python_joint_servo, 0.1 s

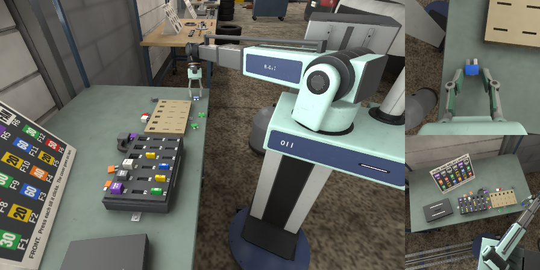R joints 122 81 138 138 11 -104 -153, -249 -569 19, 36 22 -91, 52 -85 0, 40. Torso joints 709. Base. Camera 646 -88 537, -71 -35 -62, -44 90 0
arm.servo_j([2.122, 1.416, 0.138, 0.138, 0.199, -1.807, -2.662])
arm.gripper.move(0.040)
torso.move(0.709)
base.move(0.000, 0.000, 0.000)

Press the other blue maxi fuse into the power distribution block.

arm.servo_j([2.122, 1.412, 0.139, 0.138, 0.198, -1.803, -2.663])
